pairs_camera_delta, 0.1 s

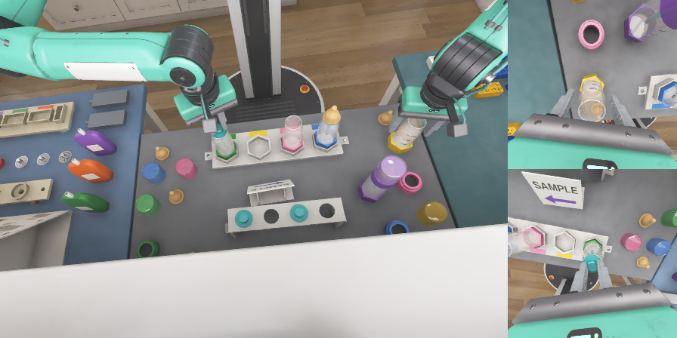R -84 -97 624, 9 39 92, -90 43 -9, 19. L 372 -96 649, 9 40 91, -98 -12 15, 68. Base. Camera 672, -9 -38 -92

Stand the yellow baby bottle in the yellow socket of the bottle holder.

R: position x=+0 y=+1 z=+2 rotation rx=+0.1 ry=+0.0 rz=+0.0 grip=-4 | L: position x=+0 y=+0 z=+0 grip=-27 | base forward=+0 left=+0 turn_left=+0.0
